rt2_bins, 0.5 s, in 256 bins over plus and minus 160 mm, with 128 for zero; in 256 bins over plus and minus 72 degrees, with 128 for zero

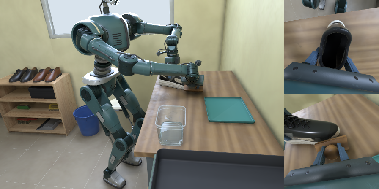R 557 24 52, -14 73 -67, 99 16 -3, 36. L 398 105 75, 0 0 -100, 3 100 0, 69. Base. Camera 853 -1054 517, -46 78 -42, 87 48 -7

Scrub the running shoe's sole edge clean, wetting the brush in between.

0 108 124 127 129 129 128 255 126 130 128 128 128 126 114 128 128 128
